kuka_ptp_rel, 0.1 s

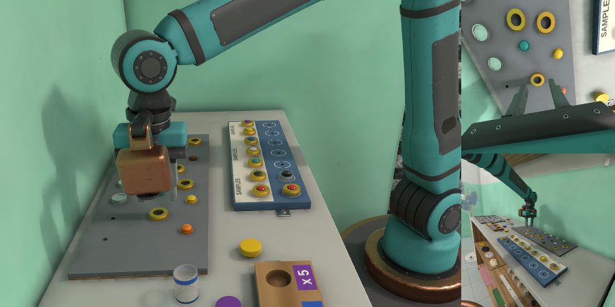R joints -33 9 102 0 69 -68, 623 359 59, 0 0 -100, -98 -18 0, 43. Camera 401 948 414, 14 -90 -42, -99 -15 -2

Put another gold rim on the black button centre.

PTP_REL {A1 0.01, A2 0.27, A3 0.64, A4 0.00, A5 -0.90, A6 -0.01}
